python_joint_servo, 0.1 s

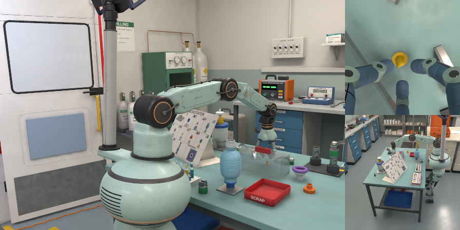R joints 9 71 42 2 57 44, 698 -106 831, 9 0 -100, 59 -80 5, 27, tips 0 -22 147, 18 10 146, -18 11 147. Torso joints 311. Base. Camera -758 -821 1342, 71 69 -18, 69 -72 -3
arm.servo_j([0.153, 1.246, 0.725, 0.038, 0.996, 0.760])
arm.gripper.move(0.027)
arm.move_thumb(0.000, -0.022, 0.147)
arm.move_index(0.018, 0.010, 0.146)
arm.move_middle(-0.018, 0.011, 0.147)
torso.move(0.311)
base.move(0.000, 0.000, 0.000)

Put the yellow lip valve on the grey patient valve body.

arm.servo_j([0.154, 1.259, 0.715, 0.035, 0.996, 0.677])
arm.gripper.move(0.024)
arm.move_thumb(0.000, -0.019, 0.146)
arm.move_index(0.016, 0.009, 0.146)
arm.move_middle(-0.015, 0.009, 0.146)
